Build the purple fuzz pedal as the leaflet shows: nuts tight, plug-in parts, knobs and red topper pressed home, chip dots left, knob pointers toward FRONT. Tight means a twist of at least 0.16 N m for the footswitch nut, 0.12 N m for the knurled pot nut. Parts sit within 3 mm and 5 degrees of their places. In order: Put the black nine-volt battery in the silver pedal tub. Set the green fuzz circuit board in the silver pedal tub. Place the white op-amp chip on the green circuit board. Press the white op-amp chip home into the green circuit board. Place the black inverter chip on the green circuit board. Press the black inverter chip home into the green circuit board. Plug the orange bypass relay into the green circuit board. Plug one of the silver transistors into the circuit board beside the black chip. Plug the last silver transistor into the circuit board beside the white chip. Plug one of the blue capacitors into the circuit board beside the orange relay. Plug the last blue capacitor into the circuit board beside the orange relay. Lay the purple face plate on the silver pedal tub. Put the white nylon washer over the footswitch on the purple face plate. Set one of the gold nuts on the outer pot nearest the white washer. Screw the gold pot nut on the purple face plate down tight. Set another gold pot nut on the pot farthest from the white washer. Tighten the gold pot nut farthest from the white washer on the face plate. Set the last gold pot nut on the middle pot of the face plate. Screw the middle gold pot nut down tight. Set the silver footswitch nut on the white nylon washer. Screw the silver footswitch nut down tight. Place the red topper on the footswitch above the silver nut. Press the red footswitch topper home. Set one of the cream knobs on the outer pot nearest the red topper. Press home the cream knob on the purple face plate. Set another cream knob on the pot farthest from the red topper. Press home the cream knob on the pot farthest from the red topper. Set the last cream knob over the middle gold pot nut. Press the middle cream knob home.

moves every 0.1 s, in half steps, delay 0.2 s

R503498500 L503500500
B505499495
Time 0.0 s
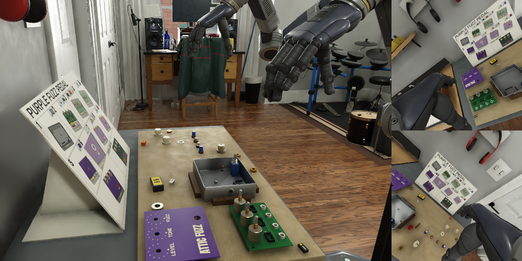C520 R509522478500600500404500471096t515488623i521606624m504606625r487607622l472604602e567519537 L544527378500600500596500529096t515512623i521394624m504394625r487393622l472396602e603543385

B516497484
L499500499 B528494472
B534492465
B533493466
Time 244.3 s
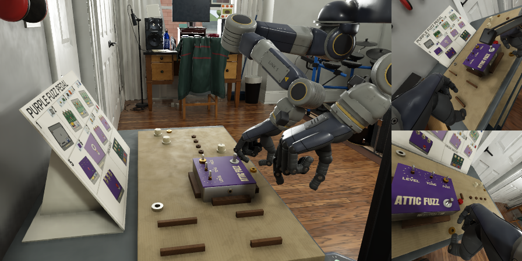C520 R539592439502600499413502549015t517526606i517568608m507543574r490540566l479539560e530508487 L546568374498600501597502476028t515483624i515424625m506457574r490460566l479461559e629555329

R501504501
R500510500
R501516501
R501520501499500499500
R501518501
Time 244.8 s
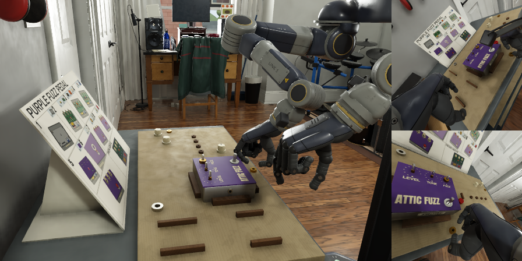C520 R539594439502600499413502549015t517526606i517568608m507543574r490540566l479539560e530509487 L546568374498600501597502476028t515483624i515424625m506457574r490460566l479461559e629555330

R501514501
R501508501
R501506501
hold
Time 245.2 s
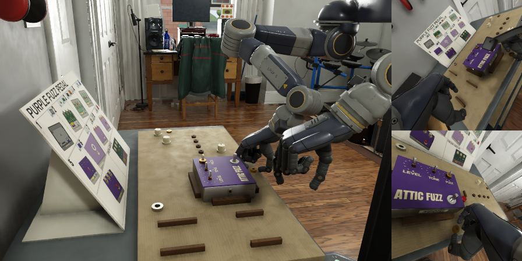C520 R539597439503600499413503549015t517526606i517568608m507543574r490540566l479539560e530512487 L546568374498600501597502476028t515483624i515424625m506457574r490460566l479461559e629555330

hold
Rt500504500i500496501
Rt500505500
Ri501495500
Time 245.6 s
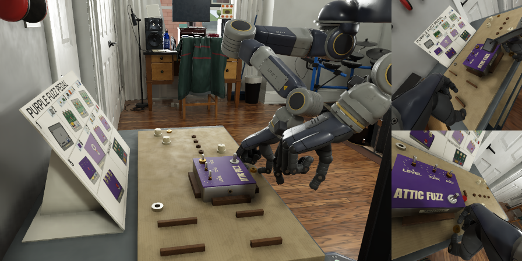C520 R539598439502600499413503549015t517526606i517568607m507543574r490540566l479539560e530512486 L546568374498600501597502476028t515483624i515424625m506457574r490460566l479461559e629555330

Ri501495500
Rt500502500i501495500
Ri500495500
Rt500502500i500495500
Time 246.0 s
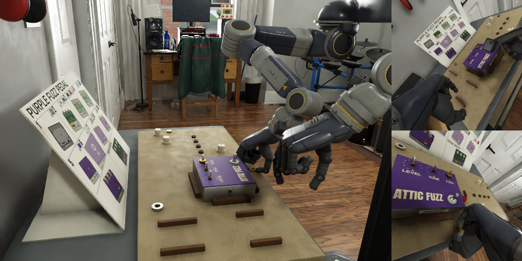C520 R539598439502600499413502549007t517531606i518563608m507543574r490540566l479539560e530512487 L546568374498600501597502476028t515483624i515424625m506457574r490460566l479461559e629555330

Rt500499500i500499500
Rt500501498i500498498m500500499l500500499
Rt501504497i501495497m500500497r500500497l500500497
Rt501506497i501494497
Rm500500497r500500497l501500497
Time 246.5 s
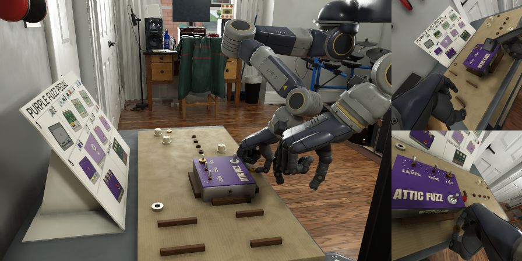C520 R539598439502600499413503549006t517531606i518561607m507543574r490540566l479539559e530512486 L546568374498600501597502476028t515483624i515424625m506457574r490460566l479461559e629555330

Ri501493498m500500497r500500497l501501497
R503496500t500505498m500500497r500500497
R503492500m500500497r500500497l500500498
R501488501t500506498m500500497r500500497l500500498
